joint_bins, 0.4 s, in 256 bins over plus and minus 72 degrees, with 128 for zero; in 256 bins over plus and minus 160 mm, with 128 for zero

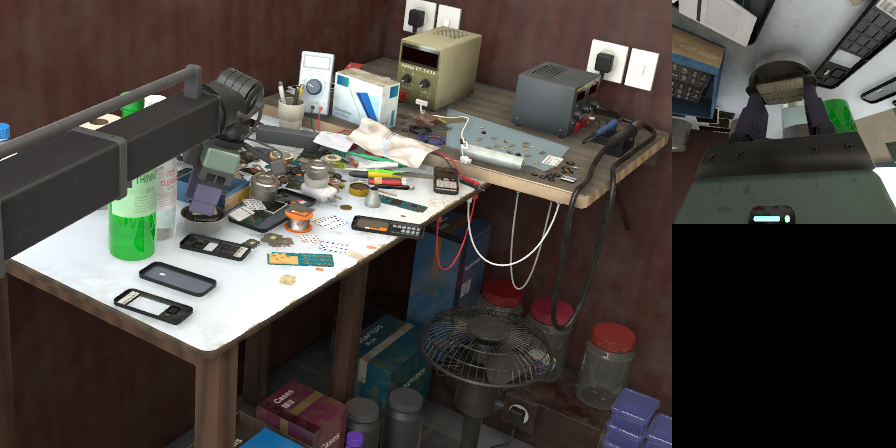R joints -10 211 222 13 -101 -128, 831 176 51, -22 19 -96, -66 -75 0, 46. Torso joints 506. Base. Camera -282 -785 709, 77 48 -42, 56 -82 9

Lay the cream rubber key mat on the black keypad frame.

130 134 134 137 120 128 115 128 128 128 128
